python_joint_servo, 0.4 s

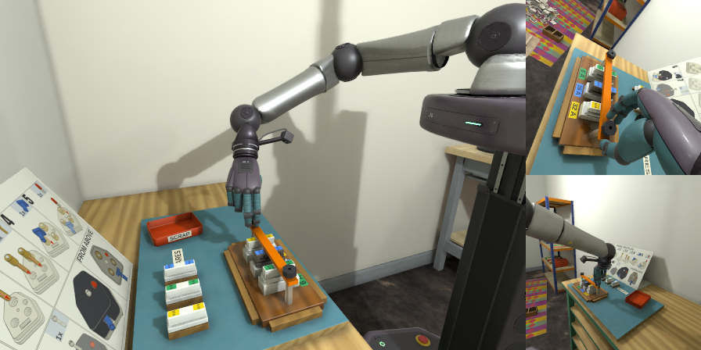R joints 56 95 68 80 -51 55 -81, 542 -44 871, -1 -1 -100, 8 100 -1, 33, tips 15 23 124, 23 71 126, 6 71 125, -10 40 66, -22 39 60. Torso joints 829. Camera 566 554 1180, -8 -94 -33, -100 8 -1
arm.servo_j([0.978, 1.650, 1.179, 1.389, -0.895, 0.959, -1.410])
arm.gripper.move(0.033)
arm.move_thumb(0.015, 0.023, 0.124)
arm.move_index(0.023, 0.071, 0.126)
arm.move_middle(0.006, 0.071, 0.125)
arm.move_ring(-0.010, 0.040, 0.066)
arm.move_little(-0.022, 0.039, 0.060)
torso.move(0.829)

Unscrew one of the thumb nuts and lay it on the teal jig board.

arm.servo_j([0.863, 1.274, 0.708, 1.745, -0.939, 0.066, -0.397])
arm.move_thumb(0.014, 0.023, 0.124)
arm.move_little(-0.021, 0.039, 0.060)
